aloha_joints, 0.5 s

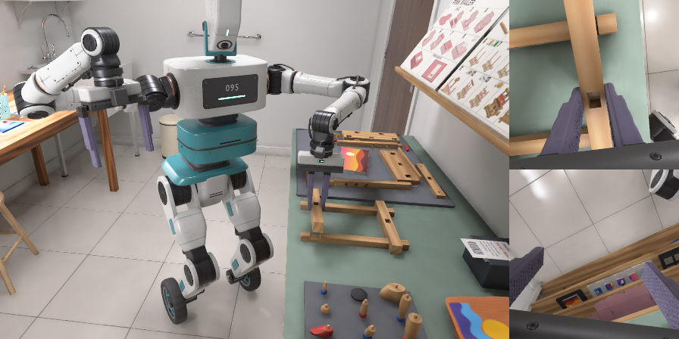R joints 147 88 -109 121 -70 114 -157, 313 -394 1024, 14 3 -99, -26 97 0, 128. L joints 91 31 -96 98 -93 79 28, 485 104 812, 9 -6 -99, -63 -78 -1, 28. Torso joints 272. Base. Camera 1152 -564 1379, -75 49 -44, 54 84 3
[1.588, 0.545, -1.679, 1.709, -1.629, 1.383, 0.494, 0.22, 2.567, 1.535, -1.897, 2.117, -1.219, 1.984, -2.741, 1.00, 0.272, 0.000, 0.000, 0.000]

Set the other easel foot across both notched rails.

[1.580, 0.592, -1.681, 1.793, -1.676, 1.330, 0.531, 0.00, 2.568, 1.534, -1.896, 2.115, -1.217, 1.986, -2.741, 1.00, 0.271, 0.000, 0.000, 0.000]
